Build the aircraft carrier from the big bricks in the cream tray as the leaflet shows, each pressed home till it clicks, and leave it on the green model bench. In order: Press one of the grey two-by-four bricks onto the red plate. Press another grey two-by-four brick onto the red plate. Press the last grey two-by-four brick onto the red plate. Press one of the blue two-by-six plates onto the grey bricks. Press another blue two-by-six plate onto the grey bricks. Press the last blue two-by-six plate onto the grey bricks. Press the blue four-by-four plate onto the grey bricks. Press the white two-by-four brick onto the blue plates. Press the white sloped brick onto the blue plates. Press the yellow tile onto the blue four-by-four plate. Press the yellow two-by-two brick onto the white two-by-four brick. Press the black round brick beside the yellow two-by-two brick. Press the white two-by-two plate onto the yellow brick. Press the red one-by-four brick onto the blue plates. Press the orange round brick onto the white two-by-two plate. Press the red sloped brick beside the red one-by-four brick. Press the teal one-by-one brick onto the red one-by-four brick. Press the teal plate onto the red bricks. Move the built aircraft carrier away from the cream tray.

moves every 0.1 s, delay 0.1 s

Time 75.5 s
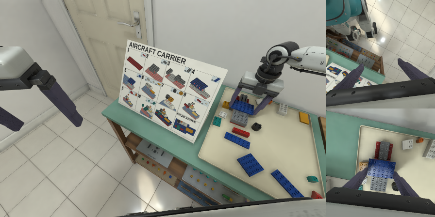C549 R593616349501600500589499454095e622530283 L433566293500600500401500490128e374508247

hold
hold
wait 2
R500502500500500501513
hold
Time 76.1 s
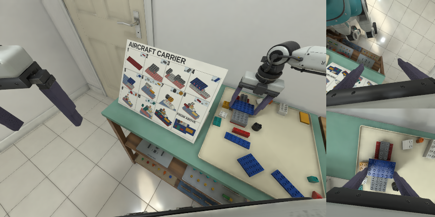C549 R593616349501600500589500454095e622530283 L433566293500600500401500490128e374507247

hold
hold
R500495499
R500487498
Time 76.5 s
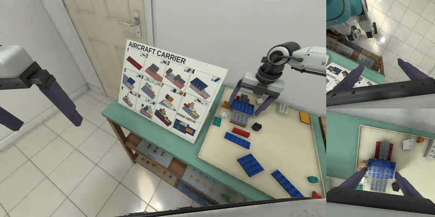C549 R593617349500600500589500454108e622530282 L433566293500600500401500490128e374507247

R502482489500502500500
R504483473500505500500
R506488458500508500500
R507494451500512500500e523503458
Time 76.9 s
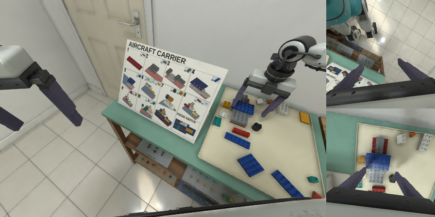C549 R594609340500600501586500449108e627529276 L433566293500600500401500490128e374507247

R507499448499514500500e520506457
R507501446499514500500
R508502446499514500500
R508502446499514500500
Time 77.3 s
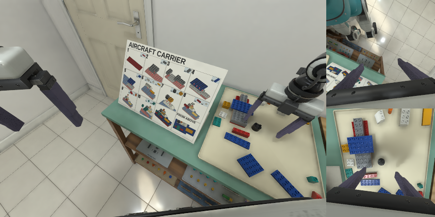C549 R597609317500600501574501433108e636532256 L433566293500600500401500490128e374508247

R508502446499515500500
R507502446499515500500e501518445
R507503447498514500500e497520443
R507503450499513501500e490519444
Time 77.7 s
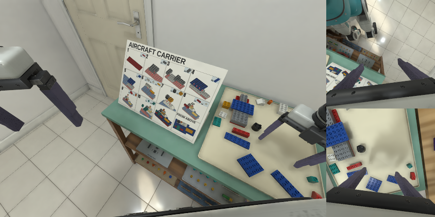C549 R601610294500600501557501418108e640540232 L433566293500600500401500490128e374508247

R507504455499511500500e487514447
R506505462499508500500e485509457
R504507472498504500500e488506470
R502509484
